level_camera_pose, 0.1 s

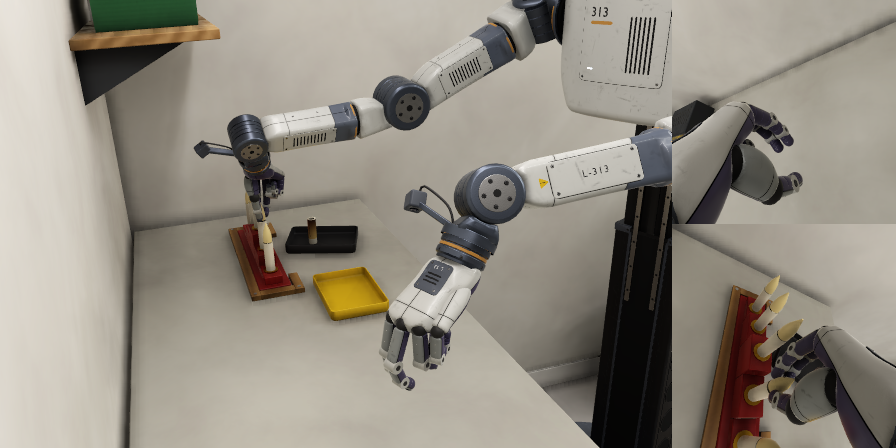R -193 504 1323, -1 100 0, 11 0 99, 11, tips 15 31 124, 24 57 125, 6 57 125, -11 43 56, -22 42 51. L 75 457 652, 0 100 0, 77 0 64, 32, tips 15 -23 125, 24 -70 125, 6 -71 126, -10 -40 66, -22 -39 60. Base. Camera 648, -2 38 93, 100 5 0
R452626581499600500511500599011t500500500i500500500m500500500r500500500l500500500 L519614413500600500577500564032t500500500i500500500m500500500r500500500l500500500 B500500500

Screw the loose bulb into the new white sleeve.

R452626580500600500516500599000t503518494i498492497m499491496l501499501 L518614413500600500577500564032t500501500m500499500l500500499
